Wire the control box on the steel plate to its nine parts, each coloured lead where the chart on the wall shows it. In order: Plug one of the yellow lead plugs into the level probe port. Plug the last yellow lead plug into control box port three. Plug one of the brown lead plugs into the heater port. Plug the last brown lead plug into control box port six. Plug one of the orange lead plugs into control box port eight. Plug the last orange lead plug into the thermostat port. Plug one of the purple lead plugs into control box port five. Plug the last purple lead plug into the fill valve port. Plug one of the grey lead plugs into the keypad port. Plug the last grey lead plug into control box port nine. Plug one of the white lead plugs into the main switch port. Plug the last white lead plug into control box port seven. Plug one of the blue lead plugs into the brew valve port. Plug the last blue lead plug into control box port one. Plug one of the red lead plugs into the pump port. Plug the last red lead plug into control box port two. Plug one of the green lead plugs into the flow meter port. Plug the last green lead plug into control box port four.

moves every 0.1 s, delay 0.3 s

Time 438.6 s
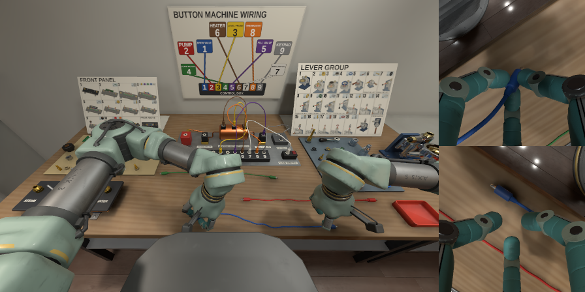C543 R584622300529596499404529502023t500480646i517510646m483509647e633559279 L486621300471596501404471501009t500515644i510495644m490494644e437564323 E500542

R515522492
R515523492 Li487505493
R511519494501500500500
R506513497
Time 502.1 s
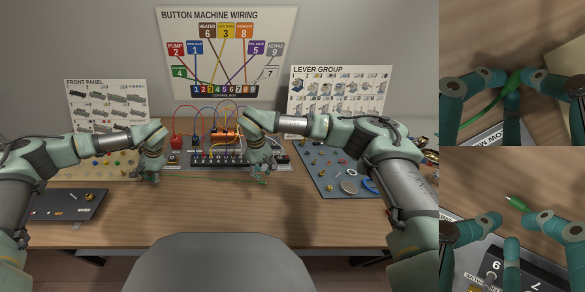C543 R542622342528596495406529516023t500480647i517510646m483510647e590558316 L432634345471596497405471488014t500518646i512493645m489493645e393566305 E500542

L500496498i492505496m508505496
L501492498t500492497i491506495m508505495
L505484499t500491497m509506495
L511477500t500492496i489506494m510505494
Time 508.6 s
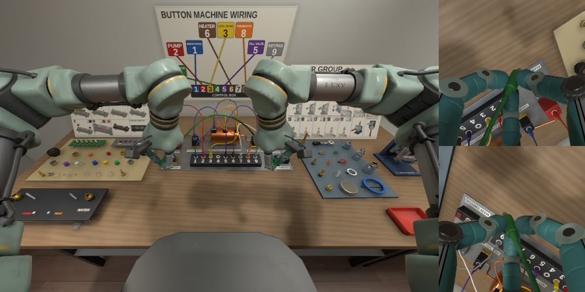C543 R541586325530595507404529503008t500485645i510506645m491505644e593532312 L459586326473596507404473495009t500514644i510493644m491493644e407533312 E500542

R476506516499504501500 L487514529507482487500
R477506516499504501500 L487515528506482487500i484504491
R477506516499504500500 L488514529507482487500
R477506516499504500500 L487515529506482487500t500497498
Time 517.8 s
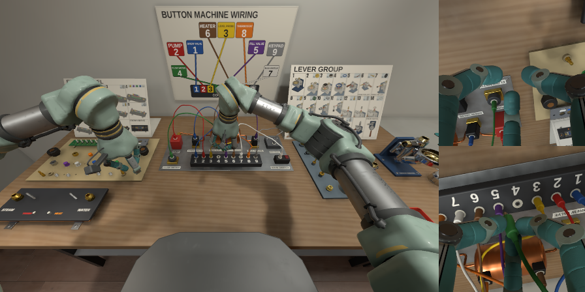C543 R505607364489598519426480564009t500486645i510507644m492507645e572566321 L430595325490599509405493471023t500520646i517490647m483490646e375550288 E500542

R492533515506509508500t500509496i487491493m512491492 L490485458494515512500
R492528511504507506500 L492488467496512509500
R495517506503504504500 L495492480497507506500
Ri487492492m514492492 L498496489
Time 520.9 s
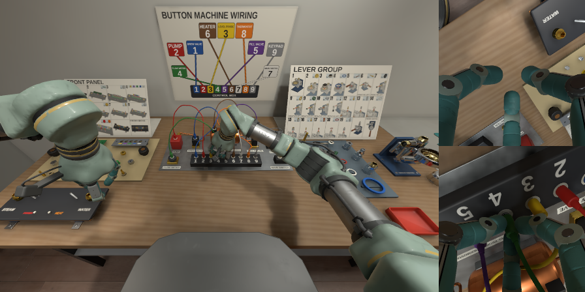C543 R501624372480593530440464571008t500486645i510506645m491505645e570584318 L424588305471596505404471498023t500520646i517490647m483490646e374539285 E500542

R501512499
R501513500t500518490
R501511500499501500500
R501509500
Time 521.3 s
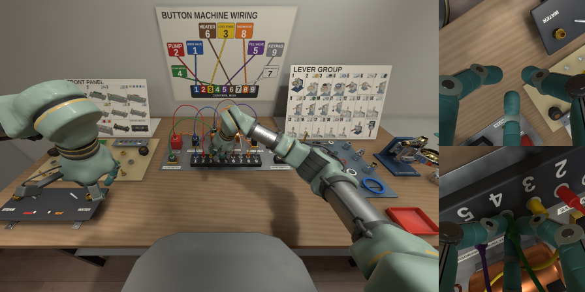C543 R501625372479593530440464571007t500487644i509507645m492505645e571585318 L424588305471596505404471498023t500520646i517490647m483490646e374539285 E500542

hold
hold
R501509500499500500500
R501506500
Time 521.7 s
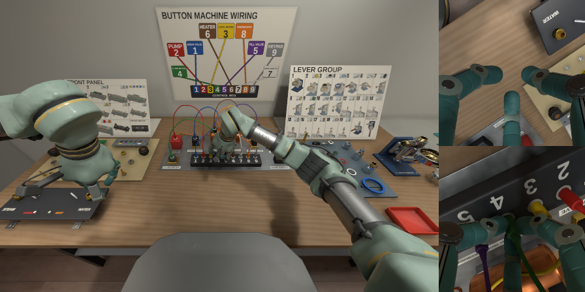C543 R501626372479593530441464572007t500487644i509507645m492505644e570586318 L424588305471596505404471498023t500520646i517490647m483490646e374539286 E500542

R501502500
R501499500
R501496500
R501496500t500516491i478486484m521487484
R501496499t500508496i489493493m510494493
Rt500498501i502501500m496502500
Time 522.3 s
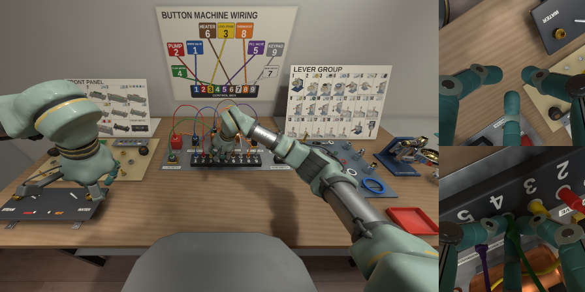C543 R501625372479593529440465572007t500486644i510506645m492505644e571585317 L424588305471596505404471498023t500520646i517490647m483490646e374539285 E500542

Rt500494502i507504502m491505502
Rt500494502i508505502m490506502
Rt500495501i508505501
Rt500499500i506504501m497502501
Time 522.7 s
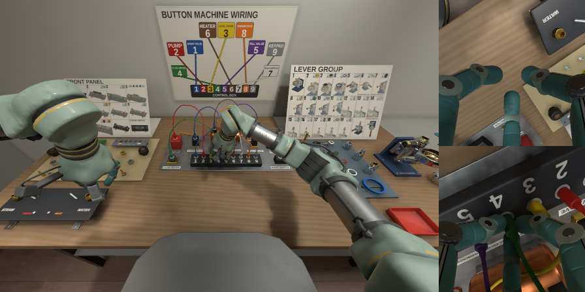C543 R501625371479594528440465572011t500484645i511506645m490506645e571585317 L424588305471596505404471499023t500520646i517490647m483490646e374539285 E500542

Ri505504501
R500496499t500501500
R500491499i504504502
R500482498i504504502
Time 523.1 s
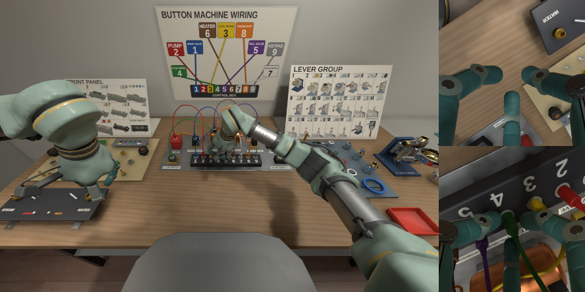C543 R501625372479593529441465572024t500479646i517509645m482510647e571585317 L424588305471596505404471498023t500520646i517490647m483490646e374539285 E500542

R502471497i503504502
R507465492499497498500i501503501
R513467485497491493500i499501500
R518471479495486489500i497498499
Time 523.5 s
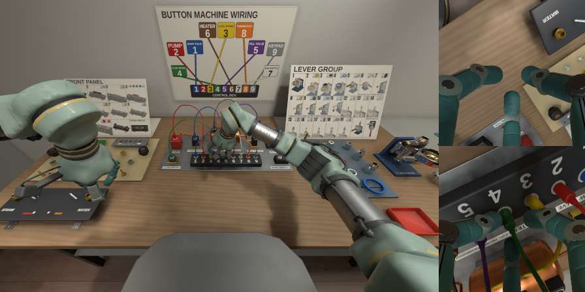C543 R501622371479593529440465572026t500480647i520511647m482510647e571583317 L424588305471596505404471498023t500520646i517490647m483490646e374539285 E500542

R521475475494483487500i497497499
R526477472494482487500
R532478468494483487500
R540480464495484488500
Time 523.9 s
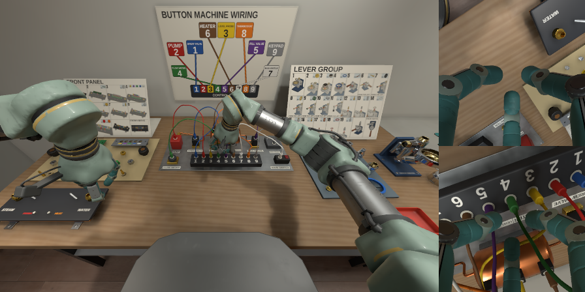C543 R505612367484596524431471567026t500480647i519512647m482510647e573574319 L424588305471596505404471498023t500520646i517490647m483490646e374539285 E500542

R546481460495486489500
R550484458495487490500
R552485457495487490500
R553485457495487490500
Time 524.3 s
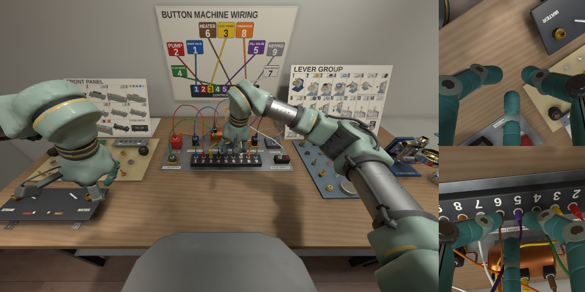C543 R515605357494598516417486553025t500480647i518511647m482510647e580564319 L424588305471596505404471498023t500520646i517490647m483490646e374539284 E500542

R553485457496487490500
R553485456496488490500
R552486456495488490500
R552485456495488490500
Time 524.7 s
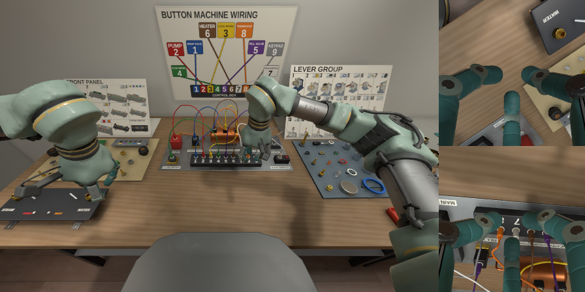C543 R532600343503599511409498541025t500480647i518510647m482510647e594556315 L424588305471596505404471498023t500520646i517490647m483490646e374539285 E500542

R552485457495488490500
R552485457496488490500
R552486456495487490500
R552485456495487490500
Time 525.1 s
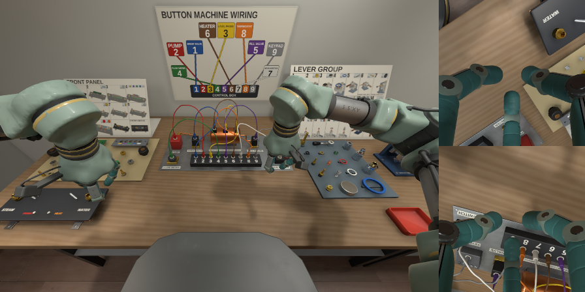C543 R549596329512599508404510528025t500480647i518510647m482510647e607549307 L424588305471596505404471498023t500520646i517490647m483490646e374539285 E500542

R552485456495488490500
R547486461496489491500
R538489468497491493500
R526493477497494495500
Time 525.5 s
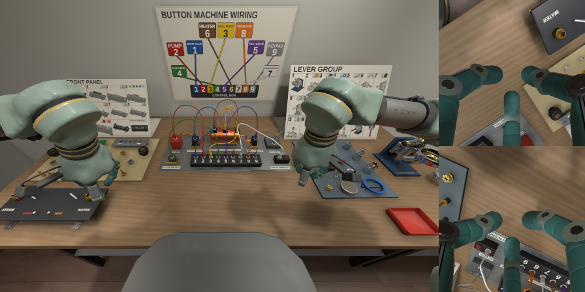C543 R566591315522597506403521513025t500480647i518510647m482510647e619542296 L424588305471596505404471498023t500520646i517490647m483490646e374539285 E500542

hold
hold
hold
hold
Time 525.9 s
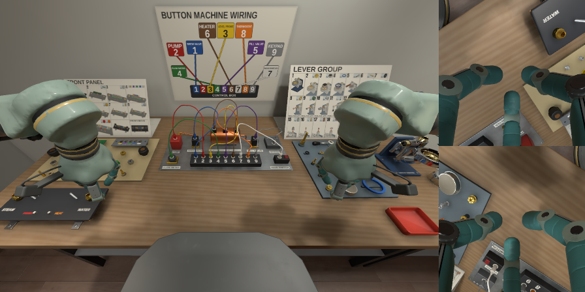C543 R578588305529596505404528503025t500480647i518510647m482510647e628538284 L424588305471596505404471498023t500520646i517490647m483490646e374539285 E500542

hold
hold
hold
R500498499
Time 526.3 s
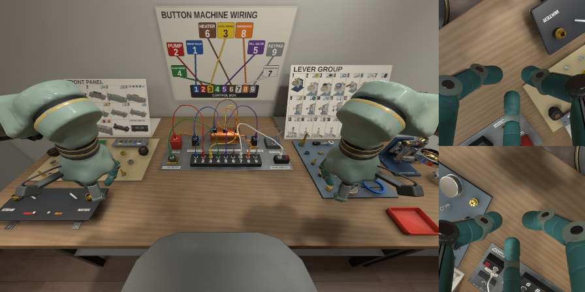C543 R579588304529595504404529502025t500480647i518510647m482510647e629537283 L424588305471596505404471498023t500520646i517490647m483490646e374539285 E500542

R499498499 L499500498
hold
hold
L500499499
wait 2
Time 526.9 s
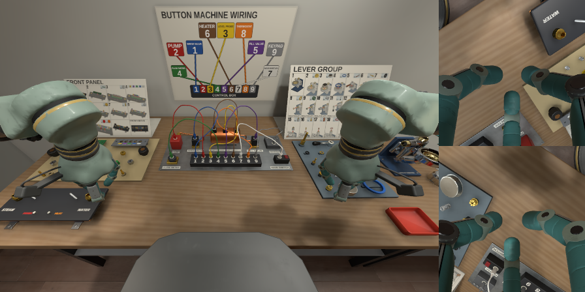C543 R579588304529595504404529502025t500480647i518510647m482510647e629537283 L424588305471596505404471498023t500520646i517490647m483490646e373539285 E500542

hold
hold
hold
hold
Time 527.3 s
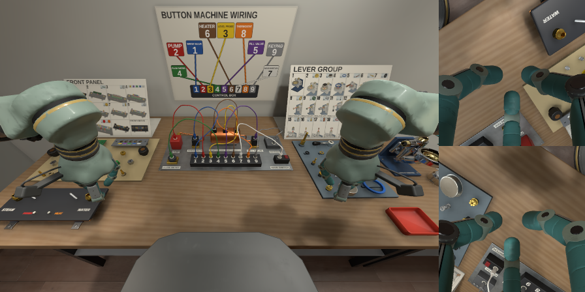C543 R579588304529595504404529502025t500480647i518510647m482510647e629537283 L424588305471596505404471498023t500520646i517490647m483490646e373539285 E500542

hold
hold
hold
hold
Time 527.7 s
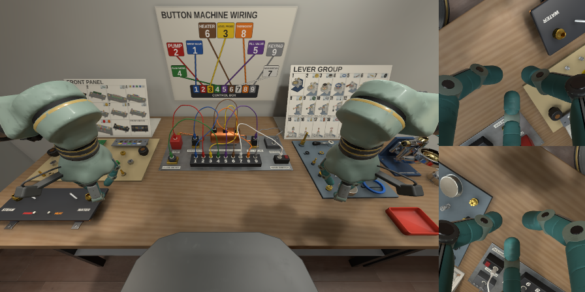C543 R579588304529595504404529502025t500480647i518510647m482510647e629537283 L424588305471596505404471498023t500520646i517490647m483490646e373539285 E500542

done
